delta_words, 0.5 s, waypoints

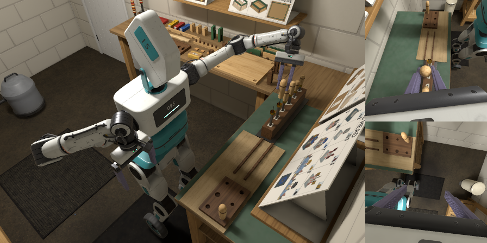R -243 837 583, 0 100 0, -65 0 -76, 128. L 397 893 1072, -22 87 -45, -90 0 44, 31. Base. Camera 1182, -7 71 70, 99 10 0

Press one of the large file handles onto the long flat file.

L left 1 down 12 tipaway 0 close 31 B500500500
